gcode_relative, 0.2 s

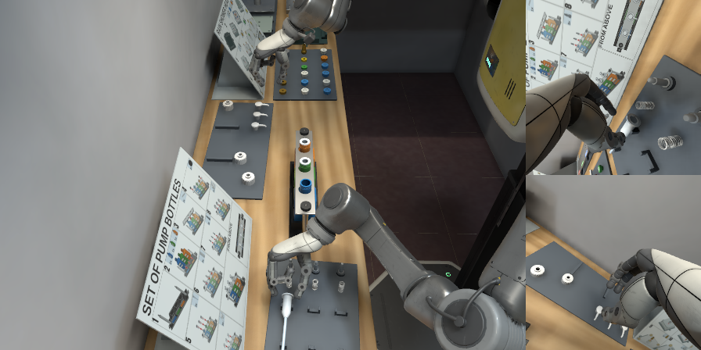R 601 -302 1082, 0 0 -100, 100 0 0, 33, tips 15 26 134, 26 75 135, 7 75 135, -11 44 71. L 552 272 912, 5 58 -81, -100 9 0, 20, tips 14 -26 134, 17 -76 136, 6 -47 80, -11 -43 71. Base. Camera 550 769 1760, 6 -71 -70, -100 -4 -4

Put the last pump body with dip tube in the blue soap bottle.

T1 G91 G1 X0.0 Y0.0 Z0.0 A0.0 B0.0 C0.0 S33.4
T2 G91 G1 X0.2 Y0.3 Z-6.7 A0.0 B0.0 C0.0 S20.0
